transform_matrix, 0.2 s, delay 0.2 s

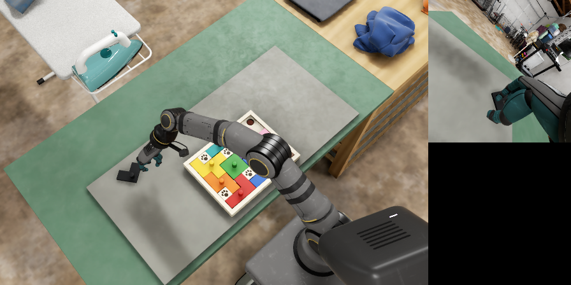R 584 197 78, -1 0 -100, 29 96 0, 14, tips 13 21 104, 13 58 105, 5 36 62. Base. Camera 4 401 1323, 36 -29 -89, -66 -75 -3
matrix: -0.957 0.291 -0.010 0.584 0.291 0.957 0.003 0.197 0.010 0.000 -1.000 0.078; gripper: 0.014; thumb: 0.013 0.021 0.104; index: 0.013 0.058 0.105; middle: 0.005 0.036 0.062
base: 0.000 0.000 0.000

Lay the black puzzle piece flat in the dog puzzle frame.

matrix: -0.939 0.343 0.000 0.623 0.343 0.939 -0.002 0.254 0.000 -0.002 -1.000 0.063; gripper: 0.013; thumb: 0.013 0.020 0.104
